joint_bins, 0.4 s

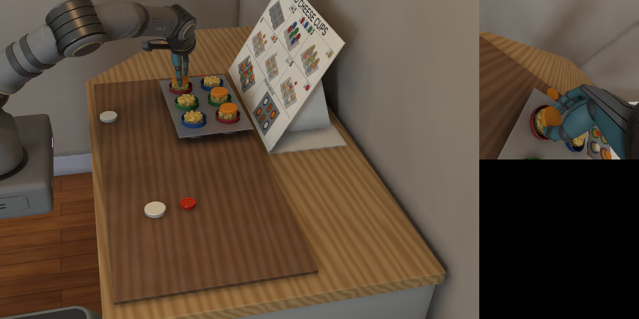R joints 25 52 64 91 -25 37 -40, 502 251 72, 0 0 -100, 28 96 0, 35, tips 12 15 105, 18 62 105, 3 61 105. Torso joints 531. Base. Camera 286 -1123 788, 22 79 -57, 97 -25 3

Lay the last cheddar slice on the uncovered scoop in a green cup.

128 128 128 128 128 128 128 158 128 124 128 128 134 128 128 134 128 128 128 128 128
